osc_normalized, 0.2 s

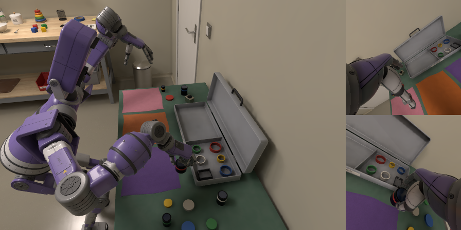R 566 -305 910, -1 1 -100, 98 -18 -1, 41, tips 15 18 124, 24 74 125, 6 74 125, -10 43 56. L 440 108 1166, 0 0 -100, -100 0 0, 96, tips 15 12 123, 21 -106 124, 4 -106 125, -13 -107 122. Base. Camera 437 -832 1613, 14 76 -64, 98 -18 0

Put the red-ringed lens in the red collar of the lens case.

[0.218, 0.148, 0.007, 0.000, 0.000, 0.000, 0.46, 0.000, 0.000, 0.000, 0.000, 0.000, 0.000, 0.000, 0.000, 0.000, 0.000, 0.000, 0.000, 0.000, 0.000, 0.000, 0.000, 0.000, 0.000, -1.00, 0.000, 0.000, 0.000, 0.000, 0.000, 0.000, 0.000, 0.000, 0.000, 0.000, 0.000, 0.000, 0.000, 0.000, 0.000]
